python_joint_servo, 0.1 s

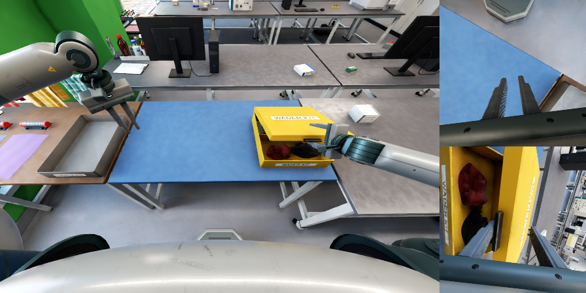R joints 34 81 -60 129 -164 49 -15, 577 -435 260, 78 0 -62, 62 0 78, 74. L joints 88 61 -79 120 -86 98 -84, 508 333 377, 0 0 -100, -61 79 0, 24. Torso joints 872. Base. Head 0 54. Camera 127 -1 787, 58 0 -81, 0 -100 0
right.servo_j([0.602, 1.417, -1.056, 2.257, -2.864, 0.852, -0.264])
right.gripper.move(0.074)
left.servo_j([1.537, 1.073, -1.382, 2.096, -1.509, 1.715, -1.458])
left.gripper.move(0.024)
torso.move(0.872)
base.move(0.000, 0.000, 0.000)
head.move(0.000, 0.949)

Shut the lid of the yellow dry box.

right.servo_j([0.369, 1.392, -0.818, 2.256, -2.874, 0.855, -0.303])
